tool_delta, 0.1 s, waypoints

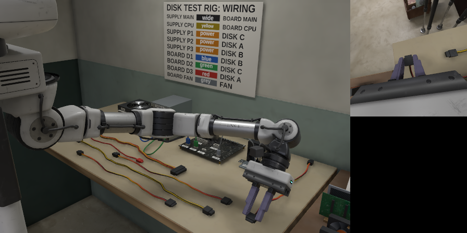R 192 490 646, -45 74 -50, -74 1 68, 24. Base. Camera 549, 0 34 94, 100 0 0

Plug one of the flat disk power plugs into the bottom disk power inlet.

R562505433484481521477 B500500500
